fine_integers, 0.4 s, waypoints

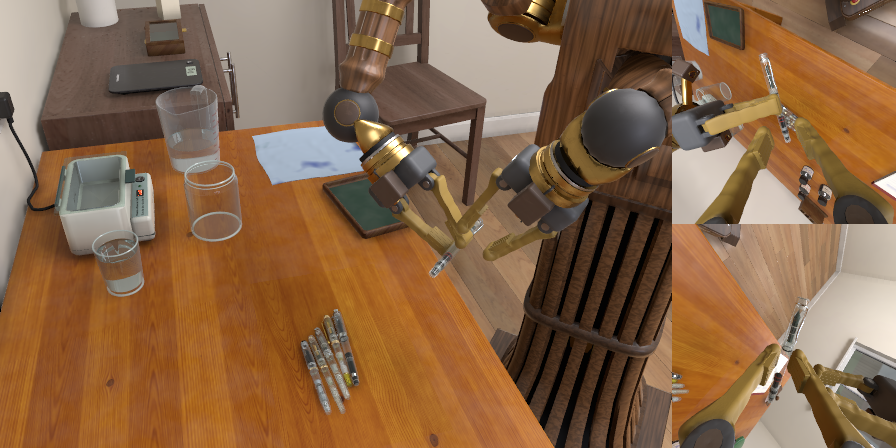R 481 -168 180, 7 78 -63, 0 63 78, 12. L 509 -124 225, -6 -55 -83, 6 83 -56, 28. Camera 1113 33 666, -70 -42 -58, -51 86 0
48069,-16807,17986,537,27787,13275,1170,50939,-12369,22454,-1077,-29690,8992,2787

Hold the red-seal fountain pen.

47626,-16043,18694,1153,27458,14314,32,50837,-15293,18605,-1101,-29623,9301,2787
